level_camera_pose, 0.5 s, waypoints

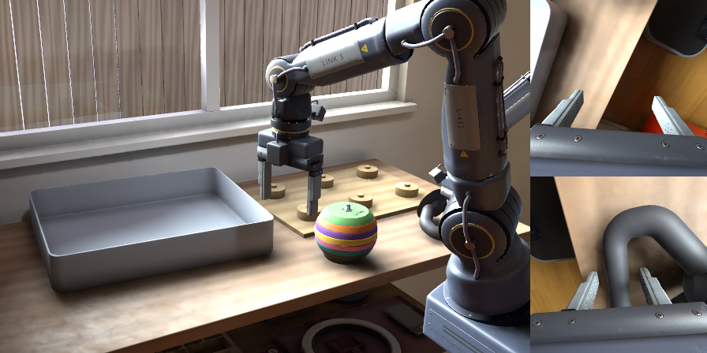R 458 614 1358, 0 100 0, -47 0 88, 56. L 50 434 1079, 0 100 0, 76 0 -65, 96. Base. Camera 629, 1 34 94, 100 -2 0
R615653589500600500453500588056 L512609520500600500576500435096 B500500500

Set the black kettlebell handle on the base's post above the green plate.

R615654590500600500453500588018 L512608520501600501575500434096
